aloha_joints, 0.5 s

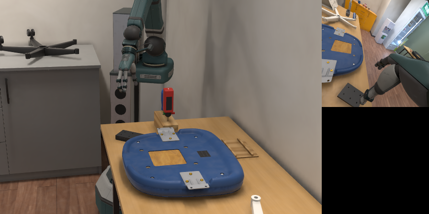R joints 95 13 116 14 15, 41 -534 253, 15 -5 -99, -28 -96 0, 94, tips 15 -8 124, 21 101 126, 4 101 125. Torso joints 560. Base. Camera 424 -2224 787, -13 93 -34, 99 15 3
[1.650, 0.221, 2.019, 0.236, 0.260, 0.98, 0.015, -0.008, 0.124, 0.021, 0.101, 0.126, 0.004, 0.101, 0.125, 0.560, 0.000, 0.000, 0.000]

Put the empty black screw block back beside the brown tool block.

[1.643, 0.452, 2.106, -0.087, 0.254, 0.98, 0.015, -0.008, 0.125, 0.021, 0.101, 0.126, 0.004, 0.101, 0.125, 0.560, 0.000, 0.000, 0.000]
